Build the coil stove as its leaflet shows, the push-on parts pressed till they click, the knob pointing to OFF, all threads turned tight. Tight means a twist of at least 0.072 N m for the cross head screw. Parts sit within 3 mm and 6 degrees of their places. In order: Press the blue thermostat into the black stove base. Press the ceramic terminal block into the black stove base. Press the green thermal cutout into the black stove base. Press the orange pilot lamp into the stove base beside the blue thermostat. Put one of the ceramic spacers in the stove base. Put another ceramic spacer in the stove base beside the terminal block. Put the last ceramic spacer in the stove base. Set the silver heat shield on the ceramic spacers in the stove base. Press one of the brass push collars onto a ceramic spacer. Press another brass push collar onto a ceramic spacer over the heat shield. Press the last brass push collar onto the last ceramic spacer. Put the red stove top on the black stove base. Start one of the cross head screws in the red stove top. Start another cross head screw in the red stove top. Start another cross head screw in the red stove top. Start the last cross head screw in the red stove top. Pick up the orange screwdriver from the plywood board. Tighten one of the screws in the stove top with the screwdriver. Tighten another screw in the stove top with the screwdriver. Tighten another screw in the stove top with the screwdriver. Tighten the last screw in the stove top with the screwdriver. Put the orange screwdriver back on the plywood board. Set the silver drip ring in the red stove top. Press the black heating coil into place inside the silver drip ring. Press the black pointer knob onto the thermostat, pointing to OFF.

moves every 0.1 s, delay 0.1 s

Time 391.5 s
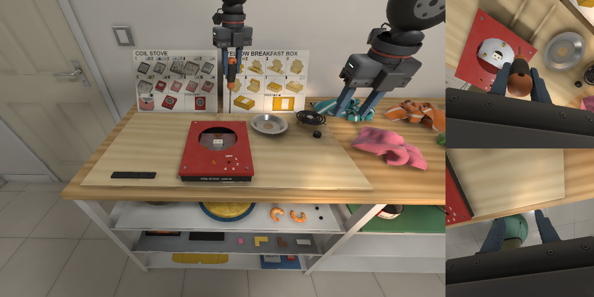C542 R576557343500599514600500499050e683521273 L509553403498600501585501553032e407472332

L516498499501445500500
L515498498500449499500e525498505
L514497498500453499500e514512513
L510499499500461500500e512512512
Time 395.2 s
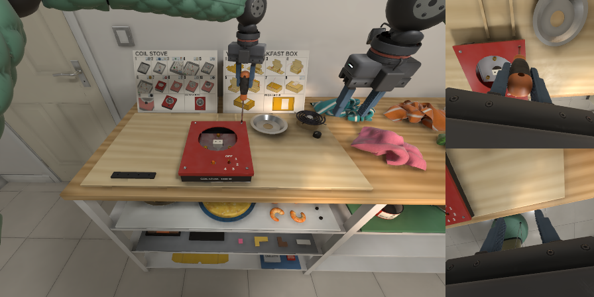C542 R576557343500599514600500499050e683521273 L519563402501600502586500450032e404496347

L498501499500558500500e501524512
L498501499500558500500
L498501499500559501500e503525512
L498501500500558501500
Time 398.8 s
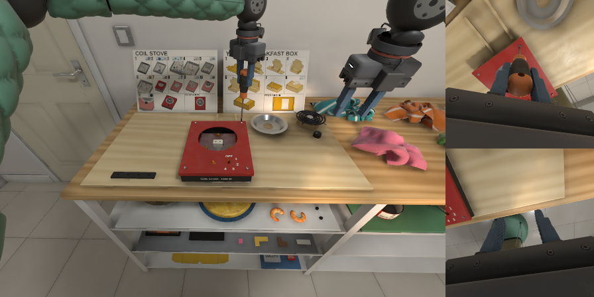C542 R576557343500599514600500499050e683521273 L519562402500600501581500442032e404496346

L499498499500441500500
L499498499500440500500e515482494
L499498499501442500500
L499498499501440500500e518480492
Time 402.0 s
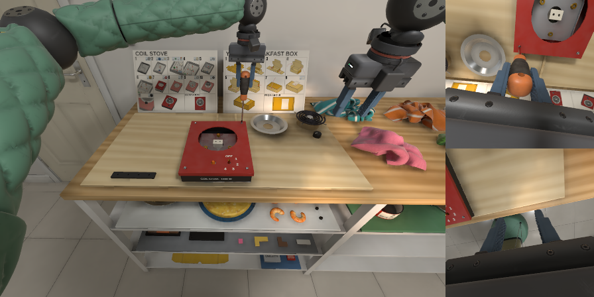C542 R576557343500599514600500499050e683521273 L519564402500600498406500535032e403521356

L498501499500531500500
hold
hold
hold
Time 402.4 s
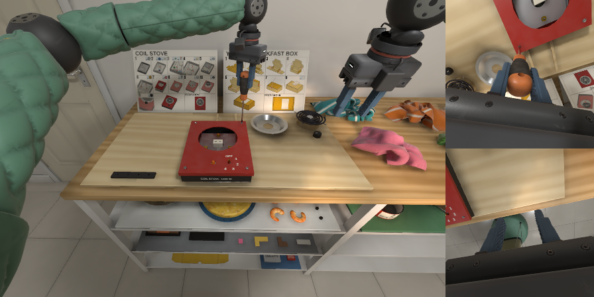C542 R576557343500599514600500499050e683521273 L519564402499600498419501558032e403522356

L498497499500497500500
L498492499500490500500
L498491499500471500500e506493500
L499494499500452501500e506490499
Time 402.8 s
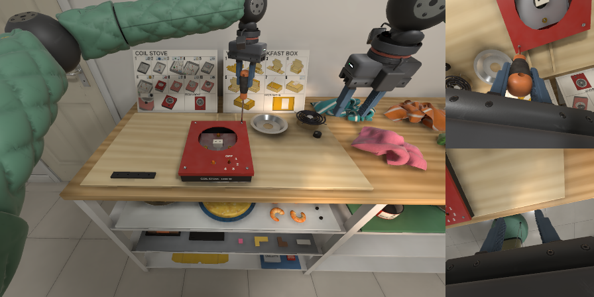C542 R576557343500599514600500499050e683521272 L519562402500600498409501541032e402520355

L499497498500444500500e505490499
L499498498500442500500
L498498499500442500500e504490498
L498498500500441500500
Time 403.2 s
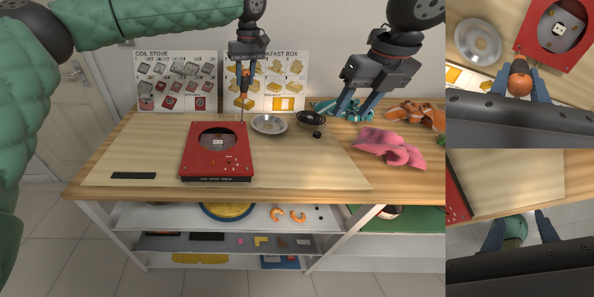C542 R576557343500599514600500499050e683521273 L519562402501600498408500461032e402515354

L499498499500442500500e505487497
L499499498500441500500
L499498498500442500500e505486496
L499498498500442500500
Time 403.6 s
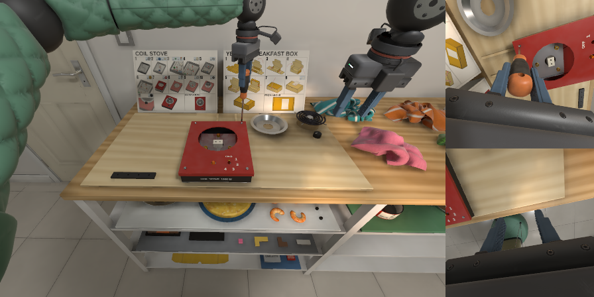C542 R576557343500599514600500499050e683521272 L519562402502600499468500405032e402508351

L499497499500441500500e509484496
L499498499500442500500
L499498499500441500500e510484496
L499499498500442500500e512482495
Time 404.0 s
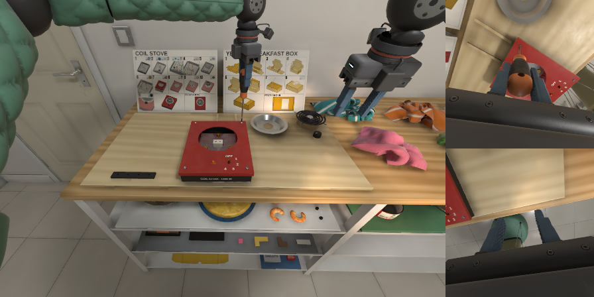C542 R576557343500599514600500499050e683521273 L519562402501600501550500414032e403500348

L499498498500441500500
L499498498500441500500e514483495
L499498499500442500500
L499498499500441500500e516482494
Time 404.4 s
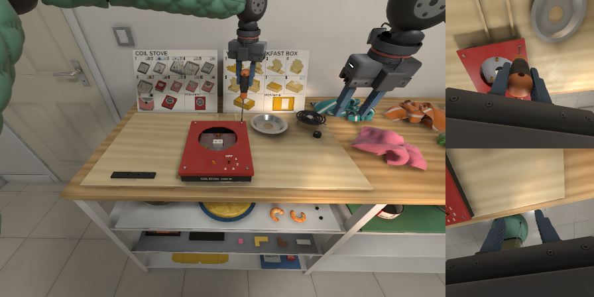C542 R576557343500599514600500499050e683521273 L519562402500600501598500480032e406491344

L499498499500440500500
L499498499500439500500e519480493
L499499499500439500500
L499498499501439500500e522479491
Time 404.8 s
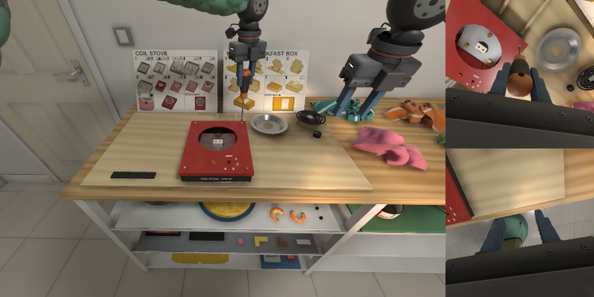C542 R576557343500599514600500499050e683521273 L519562402499600501578501563032e411481339

L499499499501446500500
L498502499500470500500
L498506499500499500500e507507507
L498505499500530500500e498518513
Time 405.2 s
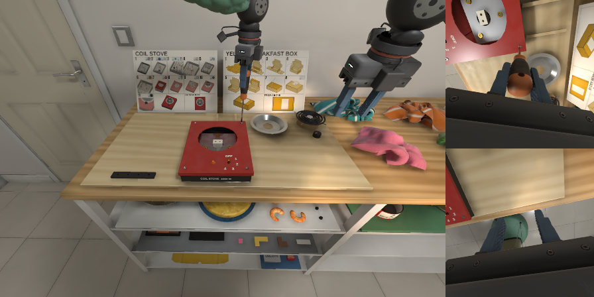C542 R576557343500599514600500499050e683521273 L519564403498600501543500590032e415476337

L498502499500551500500e493526517
L498501499500560500500
L498501499500562500500e490533518
L498501499500562500500
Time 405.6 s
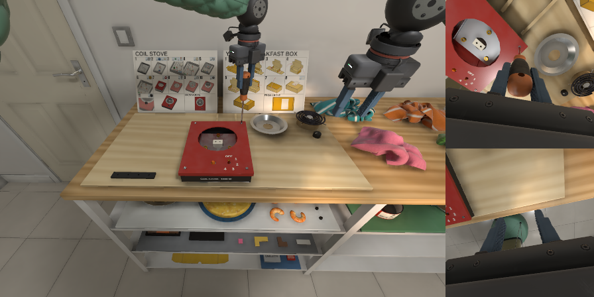C542 R576557343500599514600500499050e683521273 L519564402499600502595500532032e409485342

L498501499500559500500e495529516
L498501499500559500500
L498501499500559501500e498527514
L498501499500560501500e499527513
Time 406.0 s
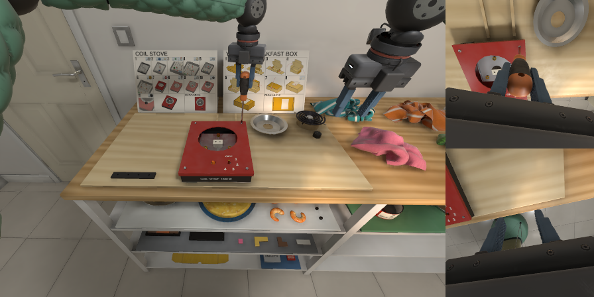C542 R576557343500599514600500499050e683521273 L519564402501600502587500450032e404495346

L498501499500559501500e500526512
L498501499500559500500e500527512
L498501499500559500500
L498501499500559501500e503525512
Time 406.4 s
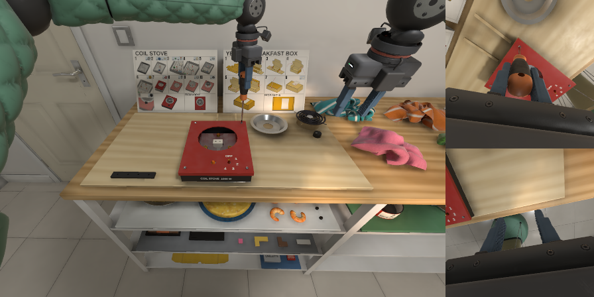C542 R576557343500599514600500499050e683521273 L519564402502600501520500402032e402504350

L498501499500560501500e505523511
L498501499500559500500e505521510
L498501499500560500500
L498501499500559500500e506521509
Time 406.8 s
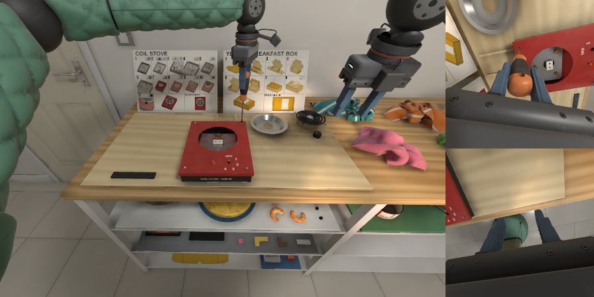C542 R576557343500599514600500499050e683521273 L519564402502600499439500421032e401512352

L498501499500559500500
L498501499500559500500e507519508
L499501499500558500500
L499501499500559500500e507517507
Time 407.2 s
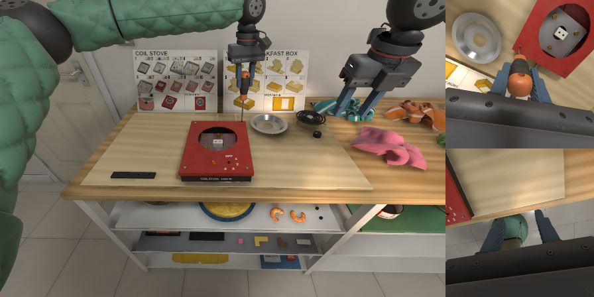C542 R576557343500599514600500499050e683521273 L519564402501600498400501492032e402518355

L498501499500560500500
L498501499500553500500e507515506
L498501499500532500500
hold
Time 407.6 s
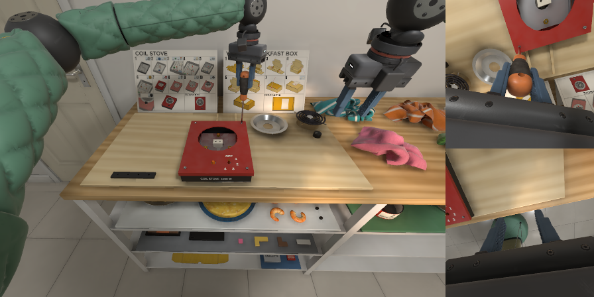C542 R576557343500599514600500499050e683521273 L519564402500600498418501557032e402522356

hold
L499497499500496501500
L499492499500489501500
L499491499500471501500e506493500
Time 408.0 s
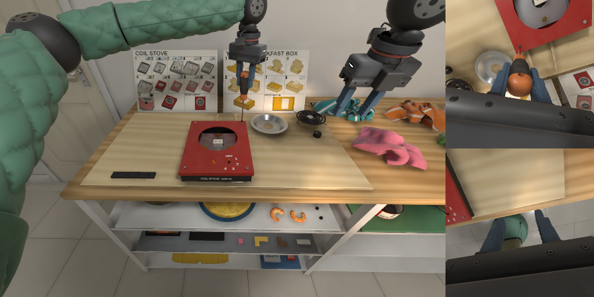C542 R576557343500599514600500499050e683521272 L519563402499600498415500553032e403521356

L498494499501453500500e504491499
L498496498501443500500e503490498
L498498498500442500500e504491498
L499498499500442500500e505489498
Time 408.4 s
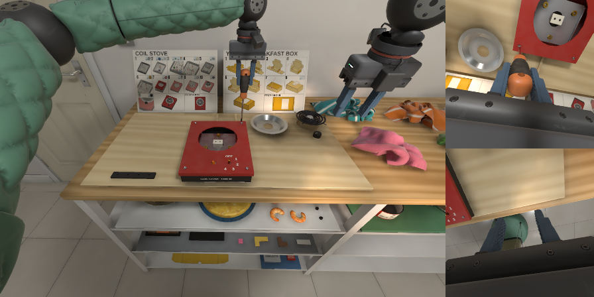C542 R576557343500599514600500499050e683521273 L519562402500600498402500481032e402516354

L499498500500442500500
L499498499500442500500e504489497
L499499498500442500500
L499498498500441500500e506485496
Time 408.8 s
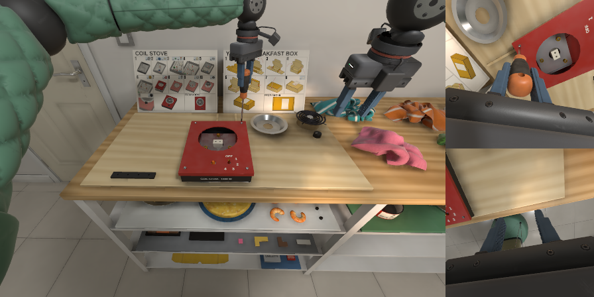C542 R576557343500599514600500499050e683521272 L519562402501600499449500414032e402509352

L499498498500441500500
L498498499501440500500e506483495
L499499498500442500500
L499498499500442500500e510484496
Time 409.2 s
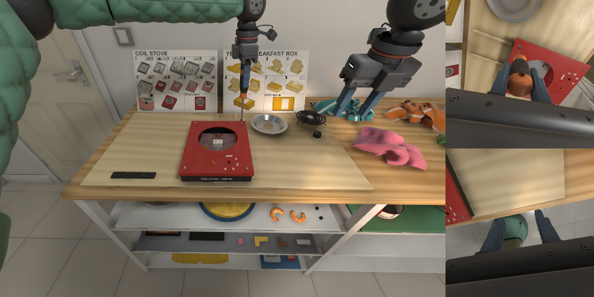C542 R576557343500599514600500499050e683521273 L519562402502600501531500405032e403502349

L499498499500441500500
L499498499500442500500e512483495
L499499498500442500500e514482494
L499497498501443500500
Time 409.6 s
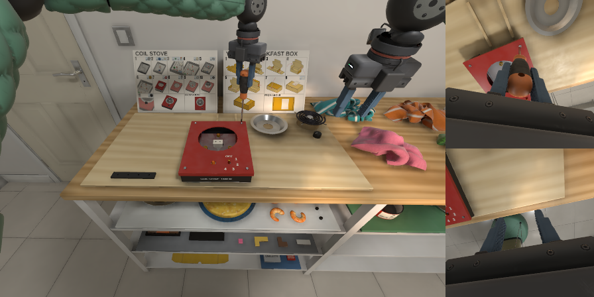C542 R576557343500599514600500499050e683521272 L519562402500600501592500461032e406492345

L499498499500442500500e516482494
L499498499500440500500
L499498499500440500500e519480493
L499498499501440500500
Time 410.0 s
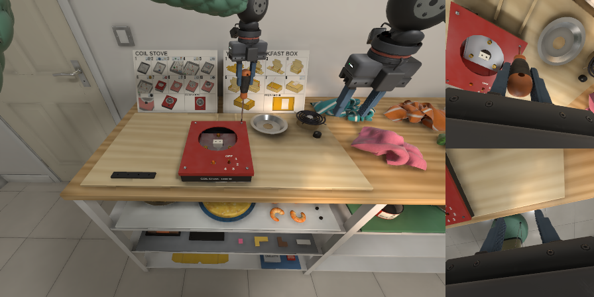C542 R576557343500599514600500499050e683521273 L519562402499600501590501544032e410483340

L499498499501439500500e522479491
L499499498500445500500
L499502499
L499506499500499500500
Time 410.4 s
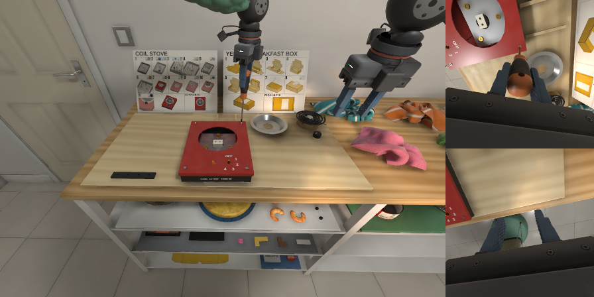C542 R576557343500599514600500499050e683521273 L519563402498600500540501592032e415475337

L498505499500530500500e497519513
L498502499500551500500e492525516
L498501499500561500500e490530518
L498501499500562500500e490532518
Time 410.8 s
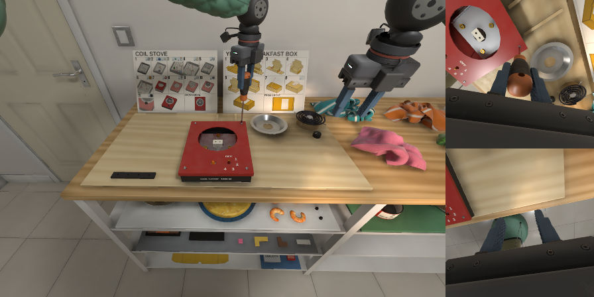C542 R576557343500599514600500499050e683521273 L519564402499600502585500553032e411482340

L498501499500562500500e491532517
L498501499500561500500
L498501499500559500500e495530515
L498501499500559500500
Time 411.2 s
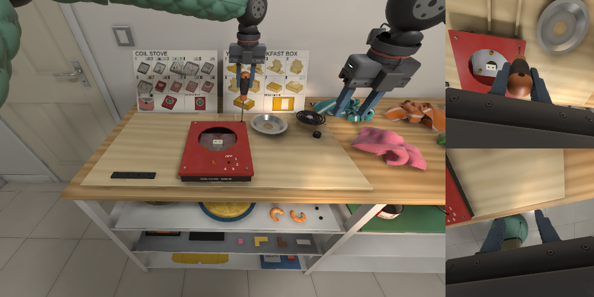C542 R576557343500599514600500499050e683521273 L519564402501600502595500470032e405492345

L498501499500560500500e497527513
L498501500500559500500
L498501499500561501500e501526513
L498501499500559501500e503525512
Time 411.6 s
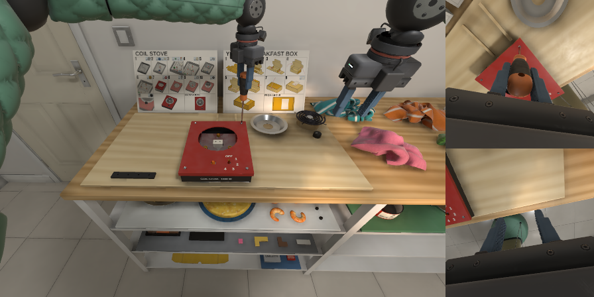C542 R576557343500599514600500499050e683521273 L519564402502600501540500408032e403502349

L498501499500559500500e503524511
L498501499500560500500
L498501499500560500500e504523510
L498501499500559500500
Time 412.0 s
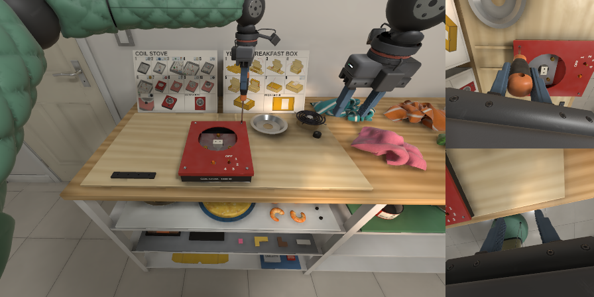C542 R576557343500599514600500499050e683521273 L519564402502600499458500409032e401510352

L499501499500559500500e506521509
L499501499500559500500
L499501499500559500500e507519508
L498501499500560500500
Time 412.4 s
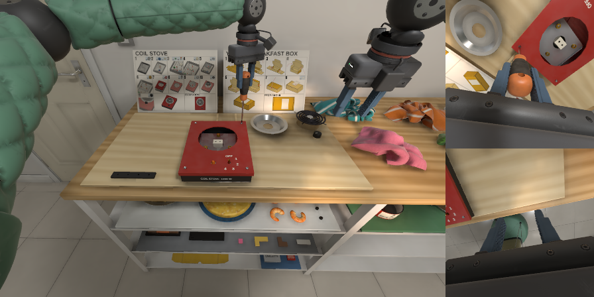C542 R576557343500599514600500499050e683521273 L519564402501600498404500472032e402516354

L498501499500559500500e508518508
L498501499500560500500
L498501499500553500500e507514506
L498501499500531500500
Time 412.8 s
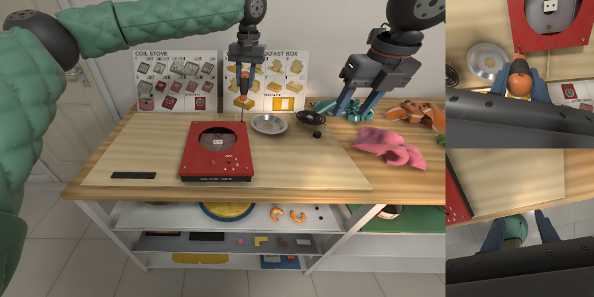C542 R576557343500599514600500499050e683521273 L519564402500600498414501550032e402522356

hold
L499501499500502501500
hold
hold
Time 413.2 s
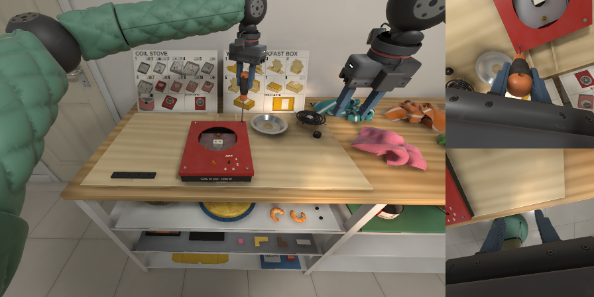C542 R576557343500599514600500499050e683521273 L519564403499600498419501559032e403522356

L498496499500496500500
L498492499500489500500
L498492499500472500500e506494500
L499494498501454500500e505490499
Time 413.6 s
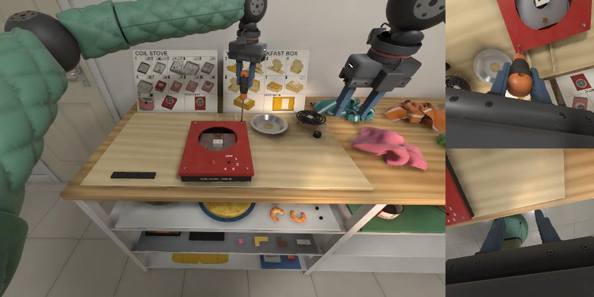C542 R576557343500599514600500499050e683521272 L519562402500600498409501542032e403520355

L499496498501443500500e504489498
L499498498500442500500e506490499
L498499499500441500500
L498499500500443500500e505490498
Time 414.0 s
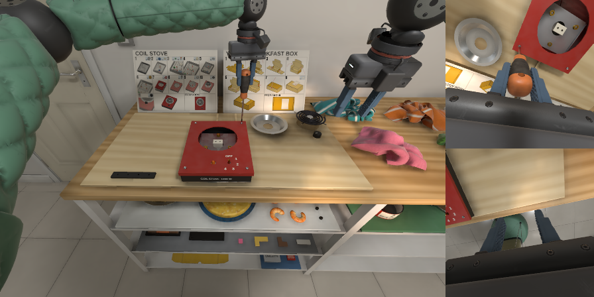C542 R576557343500599514600500499050e683521273 L519562402501600499407500462032e402514353

L498499499500442500500
L499498498500442500500e506487497
L499501498500458500500
L499505498500486500500
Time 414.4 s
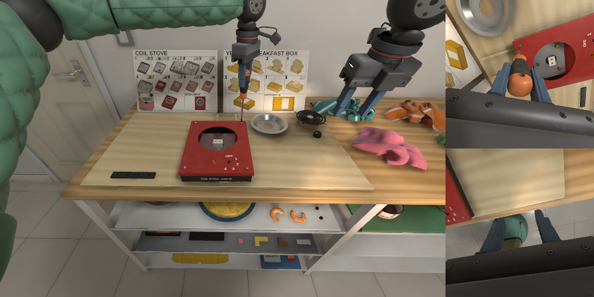C542 R576557343500599514600500499050e683521272 L519562402501600500459500409032e402508351

L499507499500515500500e505512506
L499503500500537500500e505516507
L499501500500550500500e505518508
L499501499500554500500
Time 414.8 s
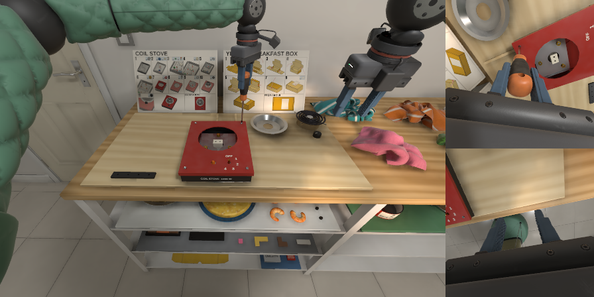C542 R576557343500599514600500499050e683521273 L519564403501600499425500434032e402512353

L499501499500554500500e506519508
L498501499500554500500
L498501499500554500500e506517507
L498501499500555500500
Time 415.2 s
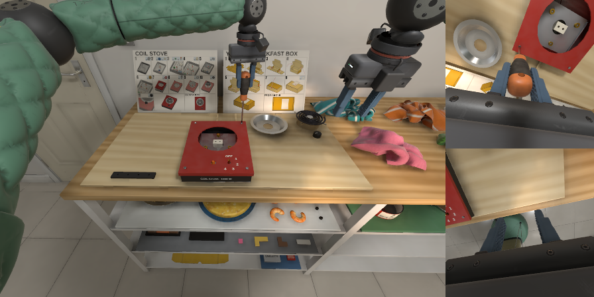C542 R576557343500599514600500499050e683521273 L519564403500600498400500503032e402518355

L498501499500542500500e506512505
L498501499500521500500
hold
hold
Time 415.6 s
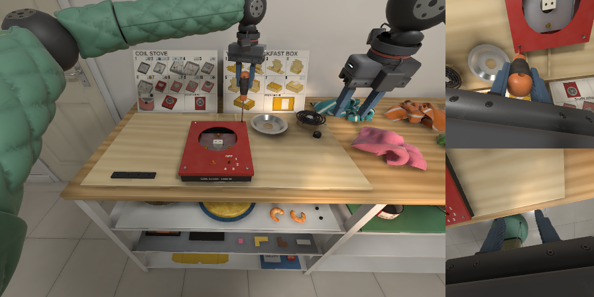C542 R576557343500599514600500499050e683521273 L519564403500600498408501539032e402520355

L499501499500501501500
L499501499500495501500
L499500499500489501500
L498500499500491500500
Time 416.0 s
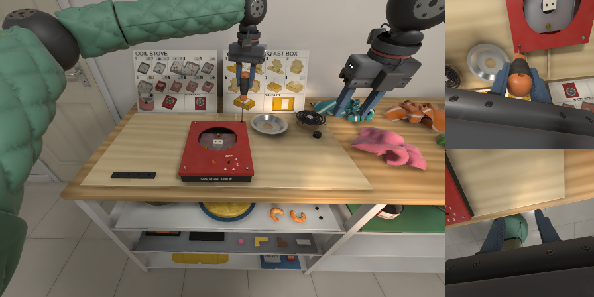C542 R576557343500599514600500499050e683521273 L519564403500600498405500532032e402520355

L498499499500496500500
L498494499
L499490498
L499491498
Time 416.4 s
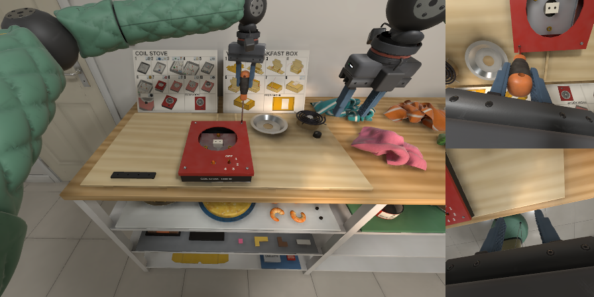C542 R576557343500599514600500499050e683521272 L519562402500600498404500529032e402519355

hold
L499498499
hold
R498499500 L499497499
R494498502502496500500 L499491499
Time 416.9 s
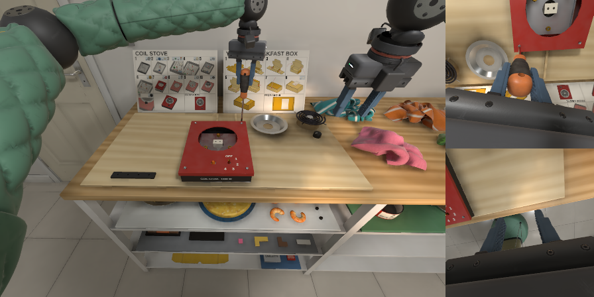C542 R576557343500599514600500499050e683521273 L519562402500600498404500529032e403519355

R489498505504491500500 L498484498500499500500e507494500
R482498509506484500500 L497482493498493501500e506492499
R474498514509478501500 L495484487494485501500e504494499
R466497520512471503500 L492493481490475501500e499500500
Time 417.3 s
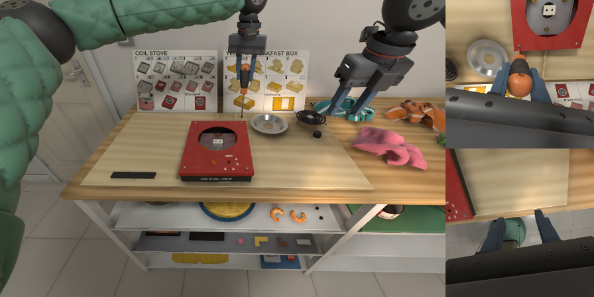C542 R571557346497598520599500516050e681520277 L519556401499600496402500522032e403515354

R461497523513467505503 L490501476487467500500e492506500
R457497524513464507500 L490505472485461499500e483511498
R456496523513463509500 L491506471484459496500e476513496
R456496522512463511500 L492506471484459494500e468516493
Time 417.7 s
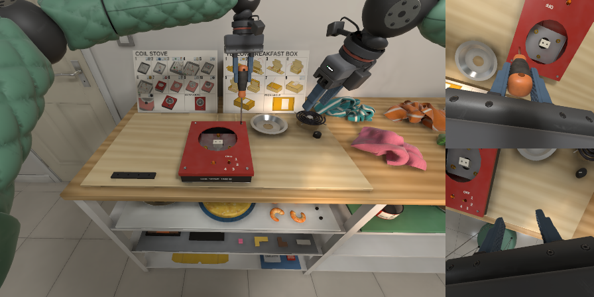C542 R555556356477592531580500560053e679521284 L515557391507597478404500473032e394517352

R457496520510464512500 L493504472485459492500e463517490
R456496519509463514500 L494504473487458489500e456518485
R457495517507464514500 L494505475489459487500e453517481
R462496515505468514500 L493505476491459486500e449515476
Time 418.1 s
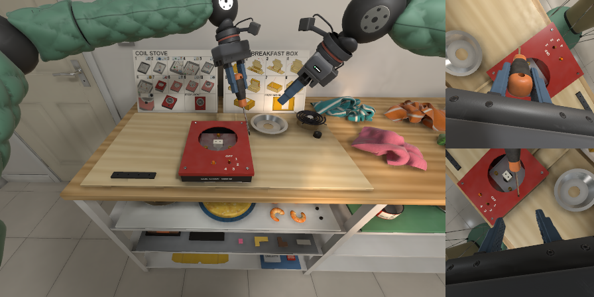C542 R537555364446581522539500592053e675527294 L513560380535589472436501423032e375522344

R469496512503474512500 L493503479493462486500e453511474
R478497507501481509500 L494502482495467487500e460507475
R485497504501487506500 L495502485497473489500e469503478
L497500489499481492500
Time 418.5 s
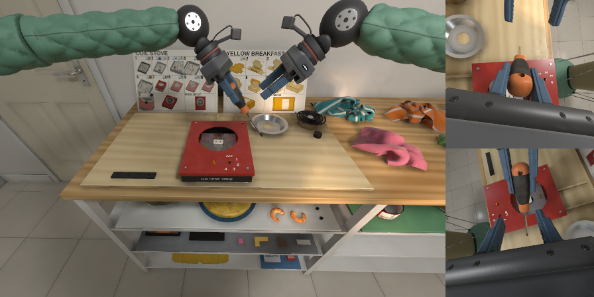C542 R526554369430572503505500600053e671533303 L512562372562578489483500402032e358524333

R498499500500498501500 L498499493500488495500
L498499496500494497500
hold
hold
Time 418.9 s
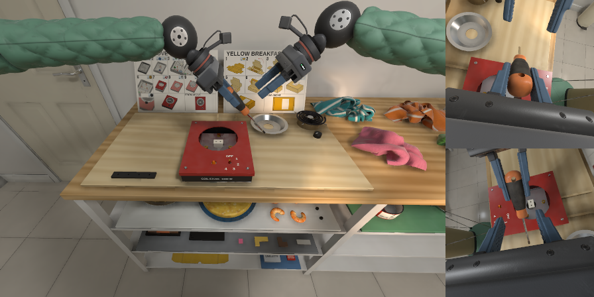C542 R525554370429570501501500600053e671534304 L511563370567574499498500400032e354523330

hold
R493504498
R487509498
R482515498
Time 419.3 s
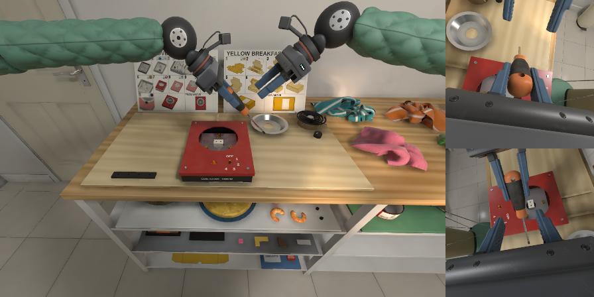C542 R524556370429570501501500600053e670534306 L511563370567574499498500400032e354523330

R479518499
R478520499
R480517499e487502517
R483514499500501500500
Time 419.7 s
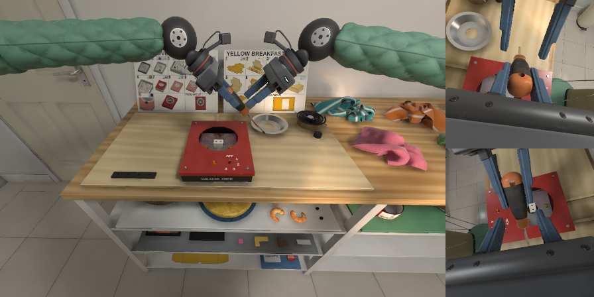C542 R516564370429570501501500600053e666536311 L511563370567574499498500400032e354523330

R487510499
hold
R498500499
hold
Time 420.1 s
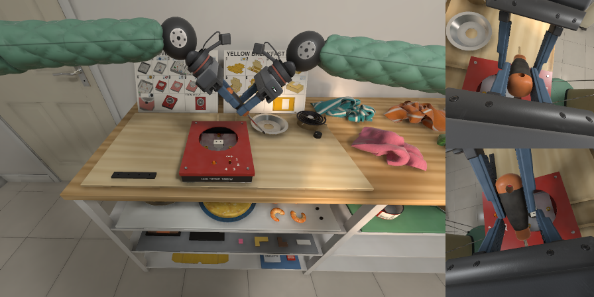C542 R512568370429570501502500600053e664536314 L511563370567574499498500400032e354523329

R499499498500500500460
R499499498500500500460
R499499499500500500460
R499498499500500500466
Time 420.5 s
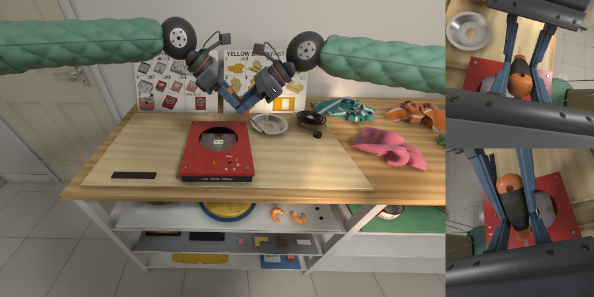C542 R512568370429570501502500600030e664536314 L511563370567574499498500400032e354523330

hold
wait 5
L500499499500499500520
hold
hold
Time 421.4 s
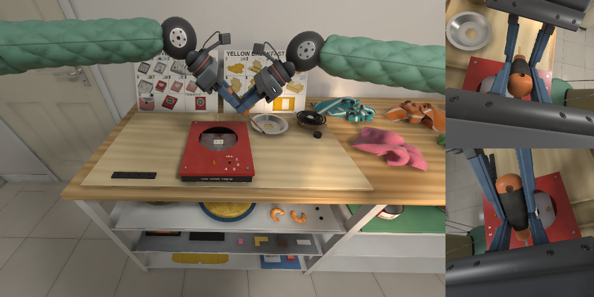C542 R512568370429570501502500600030e664536314 L511563370567574499498500400032e354523329

hold
R500499499
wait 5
L500498499
hold
hold
hold
